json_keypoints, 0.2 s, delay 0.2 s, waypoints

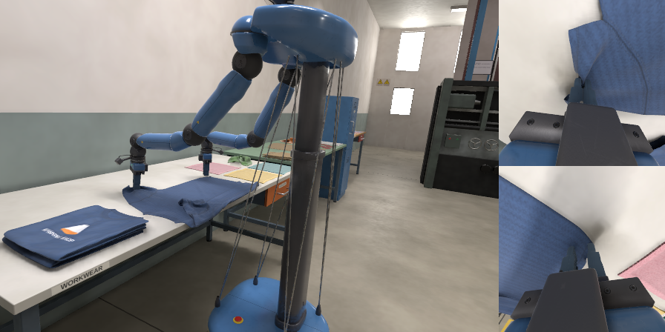R 557 -216 831, 0 0 -100, 72 -70 0, 22. L 634 241 832, 7 0 -100, -86 51 -6, 4. Base. Camera -498 1256 1266, 45 -87 -20, -88 -47 7
{"right": {"points": [558.0, -216.0, 951.1, 542.4, -201.5, 831.2, 572.6, -230.8, 831.1]}, "left": {"points": [626.1, 240.3, 951.4, 623.6, 246.7, 831.0, 644.6, 234.4, 832.4]}, "base": [0.0, 0.0, 0.000]}

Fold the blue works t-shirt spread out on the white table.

{"right": {"points": [551.0, -212.1, 949.8, 528.0, -190.1, 830.0, 572.6, -233.2, 829.6]}, "left": {"points": [625.8, 240.4, 951.4, 622.5, 247.2, 830.9, 645.0, 234.1, 832.4]}, "base": [0.1, 0.0, 0.000]}
